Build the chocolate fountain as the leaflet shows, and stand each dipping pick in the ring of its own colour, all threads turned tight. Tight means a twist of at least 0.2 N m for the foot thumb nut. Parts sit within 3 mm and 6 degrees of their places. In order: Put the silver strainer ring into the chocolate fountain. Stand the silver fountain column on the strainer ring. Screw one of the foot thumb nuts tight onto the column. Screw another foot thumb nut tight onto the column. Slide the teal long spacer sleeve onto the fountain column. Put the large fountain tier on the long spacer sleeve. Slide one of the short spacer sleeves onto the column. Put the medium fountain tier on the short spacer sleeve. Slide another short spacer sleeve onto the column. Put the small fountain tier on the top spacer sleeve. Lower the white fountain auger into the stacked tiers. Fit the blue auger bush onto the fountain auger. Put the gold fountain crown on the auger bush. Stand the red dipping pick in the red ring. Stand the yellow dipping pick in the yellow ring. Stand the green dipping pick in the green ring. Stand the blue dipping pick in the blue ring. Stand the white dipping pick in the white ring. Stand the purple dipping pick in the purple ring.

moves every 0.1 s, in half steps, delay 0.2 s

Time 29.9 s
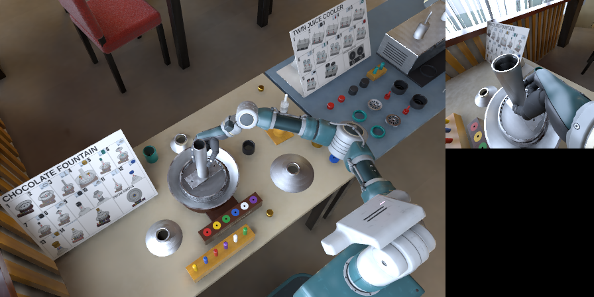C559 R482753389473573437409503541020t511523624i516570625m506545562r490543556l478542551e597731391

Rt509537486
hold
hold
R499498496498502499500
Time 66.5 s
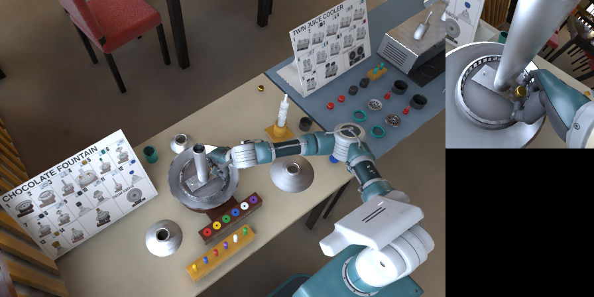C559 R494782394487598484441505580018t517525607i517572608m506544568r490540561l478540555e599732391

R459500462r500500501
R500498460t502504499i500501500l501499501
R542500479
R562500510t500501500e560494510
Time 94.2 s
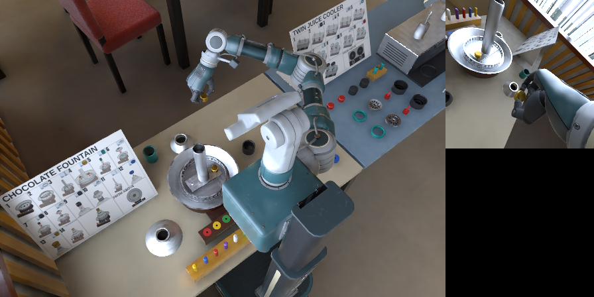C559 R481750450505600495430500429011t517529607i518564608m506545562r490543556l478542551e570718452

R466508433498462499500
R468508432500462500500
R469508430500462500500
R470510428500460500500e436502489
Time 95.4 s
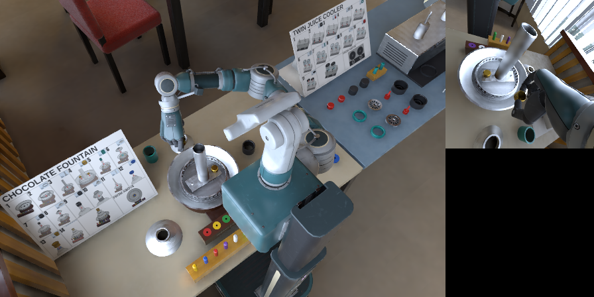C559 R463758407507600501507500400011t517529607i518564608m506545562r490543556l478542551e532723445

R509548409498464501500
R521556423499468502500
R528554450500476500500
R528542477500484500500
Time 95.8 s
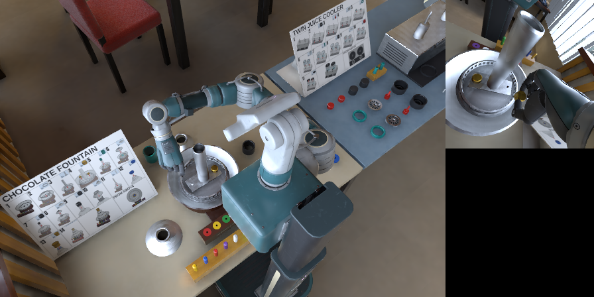C559 R463766388507600502533499406011t517529607i518564608m506545562r490543556l478542551e522728439

R520526496500492500500
R511512499
hold
hold
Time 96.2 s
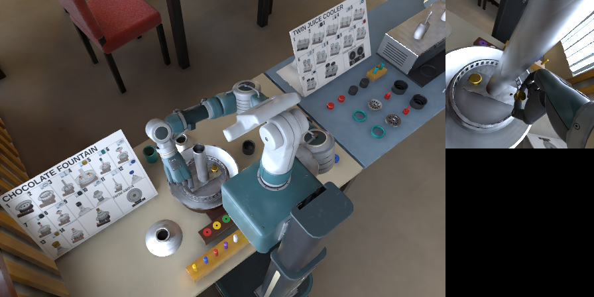C559 R468775381506600503545500411011t517529607i518564608m506545562r490543556l478542551e522733437

hold
R509500497499500504500
R519504493498500506500
R519514493498500506500
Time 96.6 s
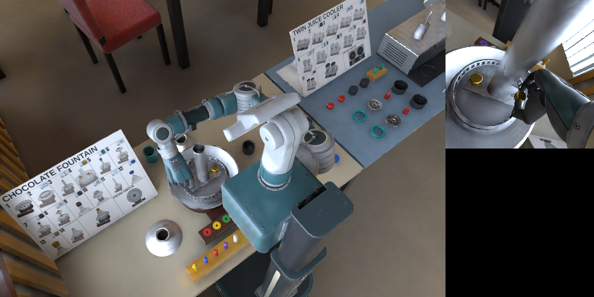C559 R468776381506600503545500411011t517529607i518564608m506545562r490543556l478542551e522734437

R509522497499500504500
R503524497
R501520498
hold
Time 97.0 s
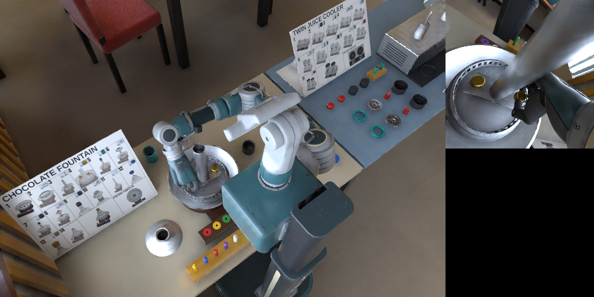C559 R471780381503600501545500411011t517529607i518564608m506545562r490543556l478542551e526736438

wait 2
R498500499t500503499i501494497
Rt500501499i500498499
R500500500t500499500i500501500
Rt500498500i500501500
Rt500497500i500502500
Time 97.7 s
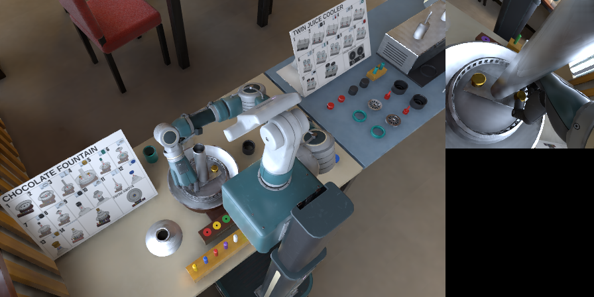C559 R471781380503600502545500411011t517529607i517564608m506545562r490543556l478542551e526737438

Rt500497500i500502500
Ri500503500
hold
Rm500499503r500499502l500499501
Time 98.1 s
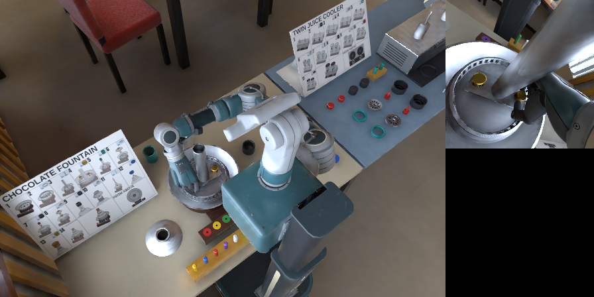C559 R471781381503600502545500411016t517525607i517567608m506545562r490543556l478542551e526737438

R508502500504500495500m500499506r500496504l500500503
R515504507509500490500r500499505l500499504
R508504515512500487500m500500506r500499503
R493502517512500487500m500500506r500501505l501498505e475480492
R466502500512500487500l501498503e451480477
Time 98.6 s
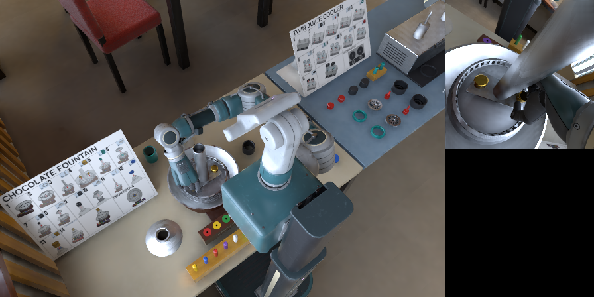C559 R473782382506600504545501411016t517525607i517569608m506544567r490541559l478541554e526737438

R451502477512498489500i500499499m500499504l501499503e433484461
R472502462509500492500m500500502r500500502
R513500464i500494498l500500501
R552500487r500499501
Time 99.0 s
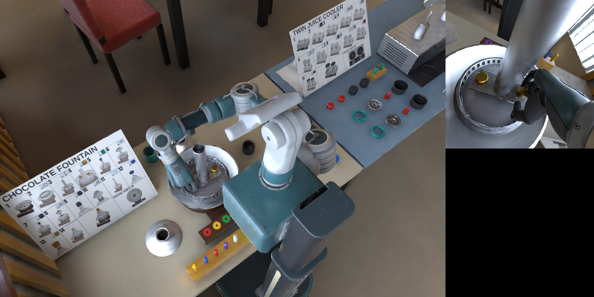C559 R469782382515598512546504411019t517525607i517573609m506544573r490541564l479539558e517733434

R560500514499500502500
R528502532i499501500r500499501
R484500531t501503498
R449502510t500501499i500501500
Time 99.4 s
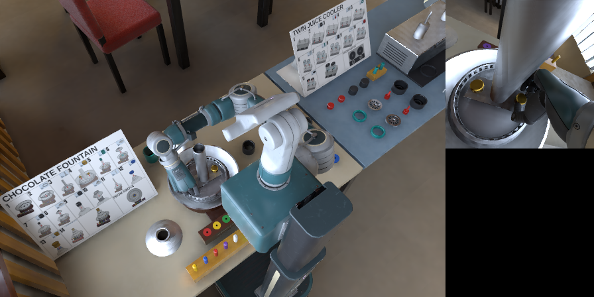C559 R474782380516598514546505411018t516523607i517567607m506544574r490541565l478539559e520734436

R440504484m500499501
R471504466e469498478
R515500465i500495499
R553498485
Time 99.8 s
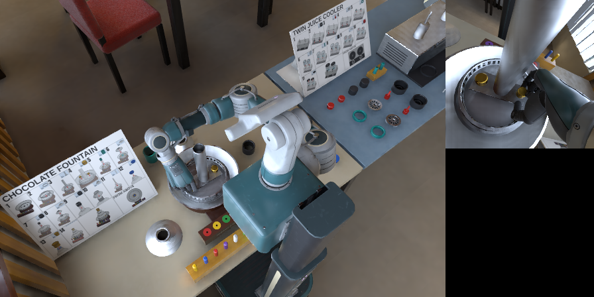C559 R469782382516598513546504411018t517525606i517573608m506544574r490540566l478539559e517734433

R559500512
R529502530t502502500i500501501
R486500531t502503499i500501500
R448502511
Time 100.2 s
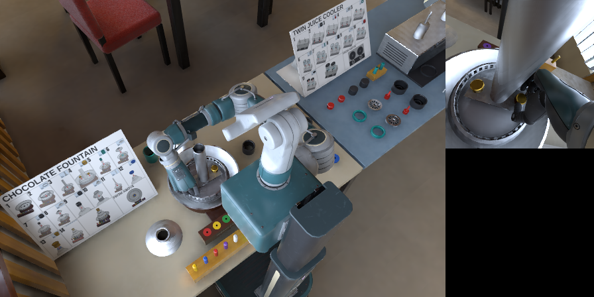C559 R474782380516598514546505411018t516523607i517568607m506543574r490540566l478539559e520734436

R440504484e451492468
R469504463t499500500e467496477
R513500464i500495499
R552500487
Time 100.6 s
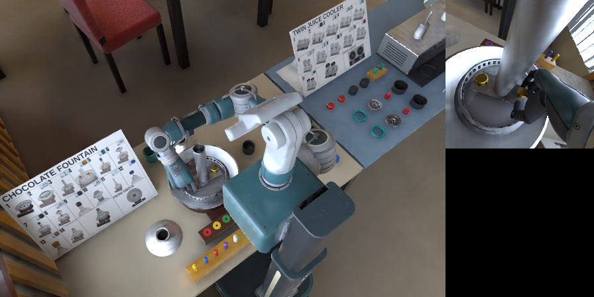C559 R469782382516598513546504411017t518525606i517573608m506543574r490540566l478539559e517733433

R559500514i499501501
R529502530t503502500
R484500531t503503499i500501500
R448502511t501501500
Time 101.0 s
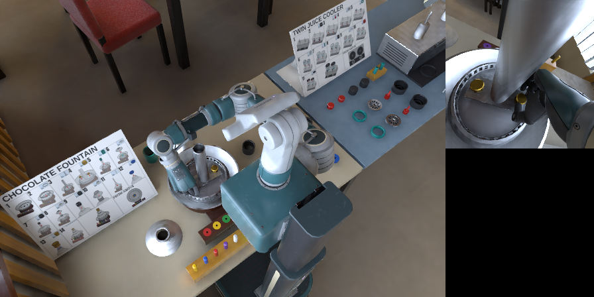C559 R474782380516598514546505411017t515523607i517568607m506543574r490540566l478539559e520734436

R440502484
R469504463e467498477
R513502464i500495499e498500499
R552498487
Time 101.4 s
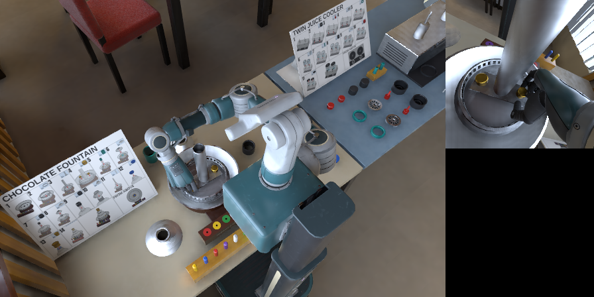C559 R469782382516598513546504411017t518526606i517573609m506543574r490540566l478539559e517734433

R559500512
R529502530
R486500531i500501500
R449500510
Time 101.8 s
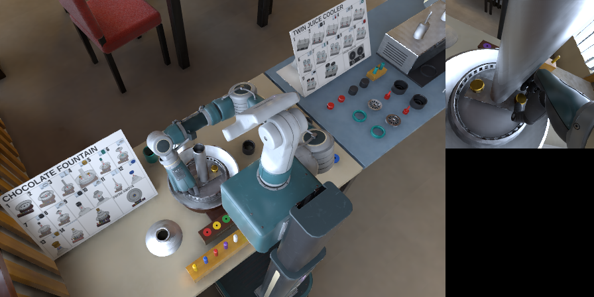C559 R475782381516598513546505411017t517524607i517568607m506543575r490540566l478539559e522734437

R441500480
R470502462
R515500465i500495499
R554500487e533502523
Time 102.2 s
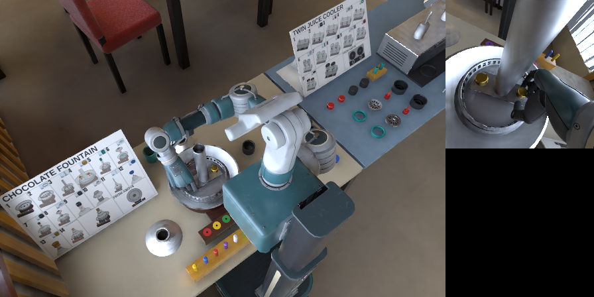C559 R469782382516598513546504411017t517526606i517573609m506543574r490540566l478539559e517733433

R559500514
R529502530
R486500531i500501500
R449500510
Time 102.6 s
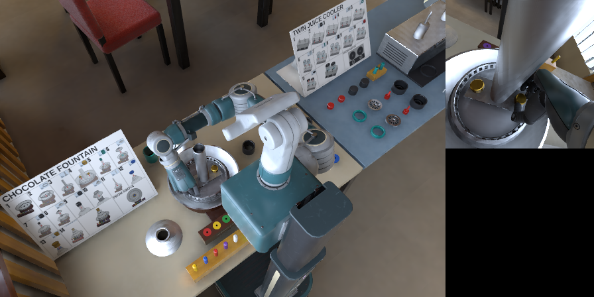C559 R474782380516598514546505411018t516523607i517568608m506543575r490540566l478539559e520734436

R443500481
R472502462
R515500465i500494499
R552500487i500498500e531504522
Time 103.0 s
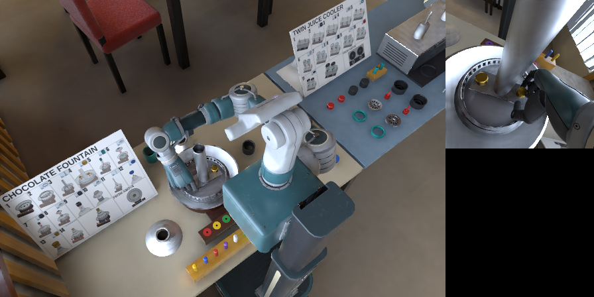C559 R467782381516598513546505411016t517526606i517571608m506543574r490540566l478539559e515734432

R559500512e546500533
R531502530i500501500e532494524
R486500531
R449500510i500501500
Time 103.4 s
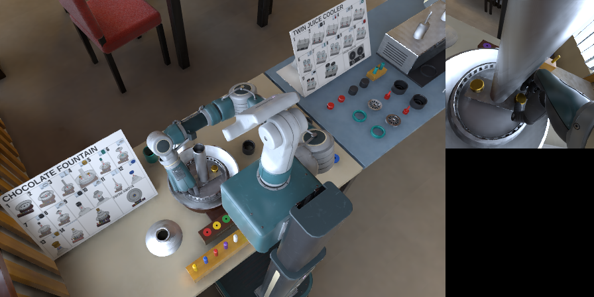C559 R474782380516598514546505411017t516523607i517567608m506543575r490540566l478539559e520734436

R441502482
R472502462
R515500463i500494498
R554500487i500498500
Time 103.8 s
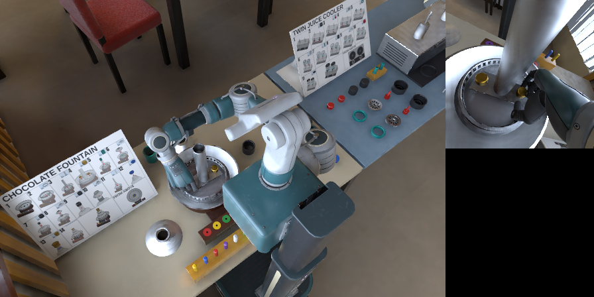C559 R467782381516598513546505411017t517526606i517571608m506543575r490540566l478539559e515733432

R559500514
R529502530i500501500
R487500529
R449500510i500501500e465484483
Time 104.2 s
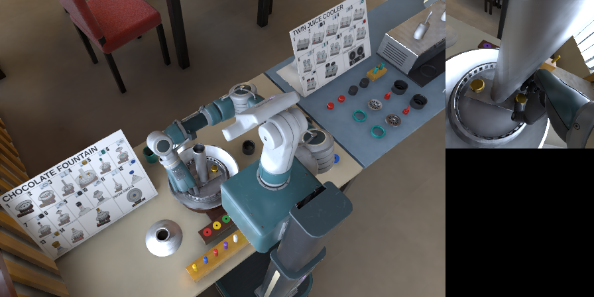C559 R474782380516598514546505411017t516523607i517567608m506543575r490540566l478539559e520734436

R443500481e451488470
R469500463
R515500465i500495499
R552500487
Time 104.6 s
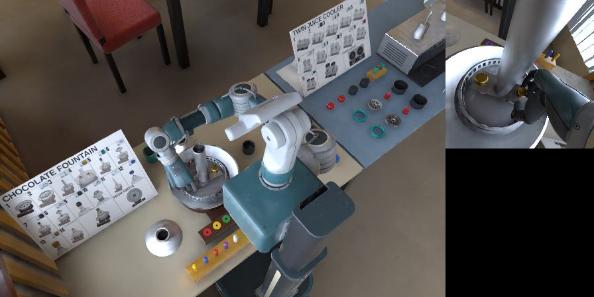C559 R469782382516598513546505411017t517526606i517573609m506543575r490540566l478539559e516733433

R559502514i499501500
R529502530
R486500531
R449500510
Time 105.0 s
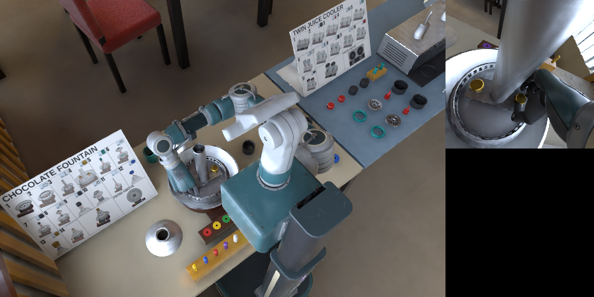C559 R475782381516598513546505411017t517524607i517568608m506543575r490540566l478539559e522734437

R443500481
R469500463e469496478
R515500465i501495499
R552500487i500499500
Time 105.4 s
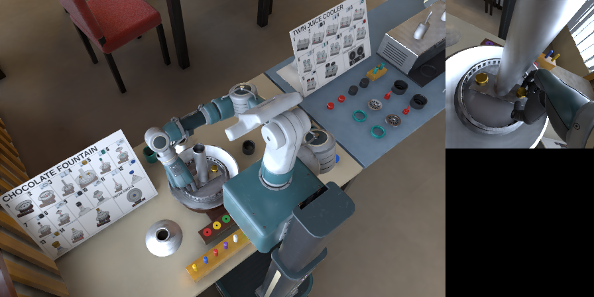C559 R467782381516598513546504411016t517526606i517571608m506543575r490540566l478539559e515733432

R564502511
R548502513
Ri500501500
R502500499
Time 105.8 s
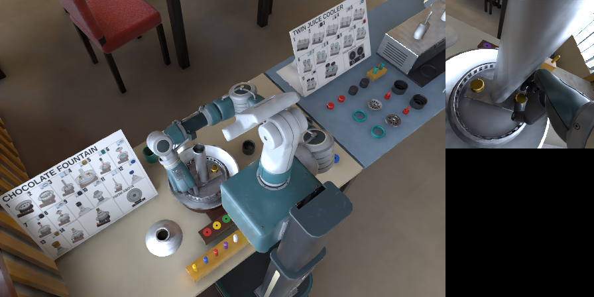C559 R474782380516598514546505411017t516523607i517568607m506543575r490540566l478539559e520734436

hold
R498500501
R483500516
R463500526501500498500
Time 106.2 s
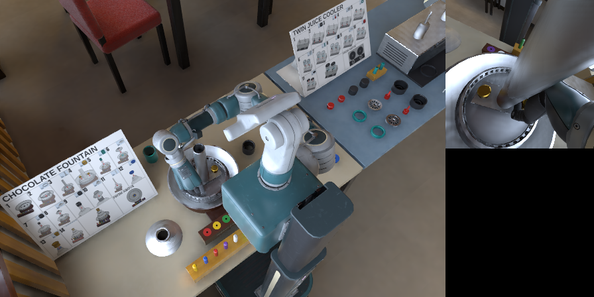C559 R477782381516598514546505411015t517525606i517569607m506543575r490540566l478539559e523734437

R447500511
R443500481e451494468
R472502462e468496480
R513500464i500494499
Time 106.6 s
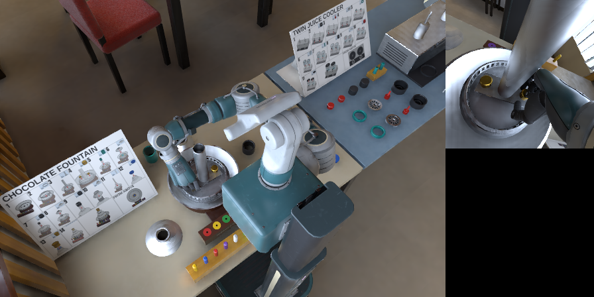C559 R472782384517598513546504411017t517525606i518572608m506543575r490540566l478539559e519734435

R552498487
R559500512
R528502532i500501500
R484500531
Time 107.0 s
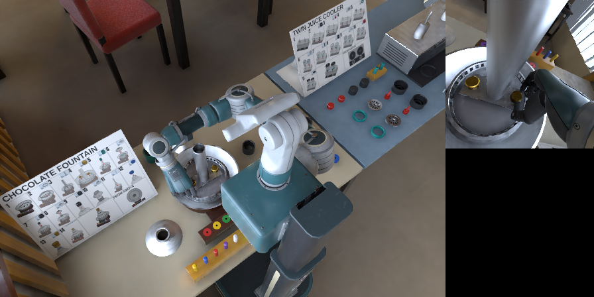C559 R471782379516598514546505411018t516523607i517567608m506543575r490540566l478539559e517734434

R447500509
R443500481
R471500464
R515500465i500494498e500500500
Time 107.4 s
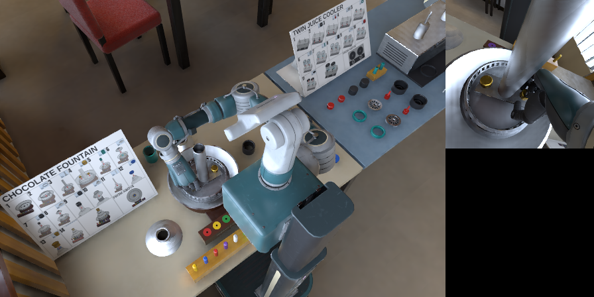C559 R470782383517598513546504411018t517526606i517574609m506543575r490540566l478539559e516734433

R552500487i500498500
R559500514
R529502530i500501500
R486500531i500501500
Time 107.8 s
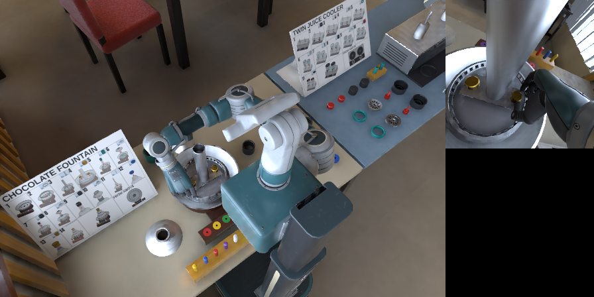C559 R471782379516598514546505411017t516523607i517567607m506543575r490540566l478539559e517733434

R449500510
R443500481
R470500462
R515500465i500494498e502500501
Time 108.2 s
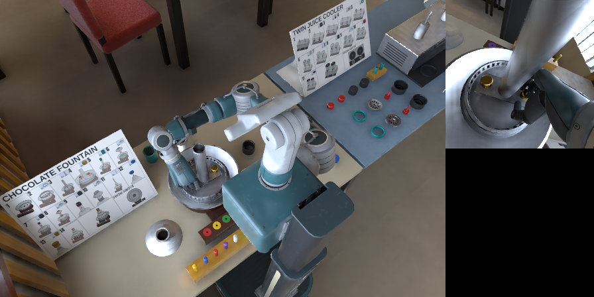C559 R472782384517598513546504411017t517525606i518572609m506543574r490540566l478539559e519733435

R552500487
R559500514i499501500
R529500530
R484500531t501503499i500501500
